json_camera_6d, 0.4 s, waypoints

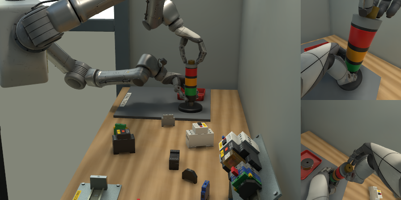R 171 -166 1837, 1 95 31, 99 3 -12, 35, tips 14 25 134, 25 76 135, 7 76 135, -11 77 131. L 171 -11 1889, 49 83 -25, -70 22 -68, 40, tips 14 -23 133, 25 -79 135, 7 -80 135, -11 -73 132. Base. Camera 656, -1 -95 -32
{"right": {"position": [0.171, -0.166, 1.837], "rotation": [0.124, -0.307, 0.943, 0.992, 0.031, -0.120], "gripper": 0.035, "thumb": [0.014, 0.025, 0.134], "index": [0.025, 0.076, 0.135], "middle": [0.007, 0.076, 0.135], "ring": [-0.011, 0.077, 0.131]}, "left": {"position": [0.171, -0.011, 1.889], "rotation": [0.511, -0.507, -0.695, -0.704, 0.217, -0.676], "gripper": 0.040, "thumb": [0.014, -0.023, 0.133], "index": [0.025, -0.079, 0.135], "middle": [0.007, -0.080, 0.135], "ring": [-0.011, -0.073, 0.132]}, "base": [0.000, 0.000, 0.000]}

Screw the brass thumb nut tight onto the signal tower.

{"right": {"position": [0.171, -0.166, 1.837], "rotation": [-0.649, -0.239, 0.722, 0.761, -0.209, 0.614], "gripper": 0.035, "thumb": [0.014, 0.024, 0.134], "index": [0.025, 0.076, 0.135], "middle": [0.007, 0.076, 0.135], "ring": [-0.011, 0.076, 0.131]}, "left": {"position": [0.170, -0.006, 1.891], "rotation": [0.511, -0.499, -0.700, -0.703, 0.225, -0.674], "gripper": 0.026, "thumb": [0.014, -0.061, 0.120], "index": [0.023, -0.053, 0.127], "middle": [0.007, -0.064, 0.130], "ring": [-0.011, -0.073, 0.132]}, "base": [0.000, 0.000, 0.001]}
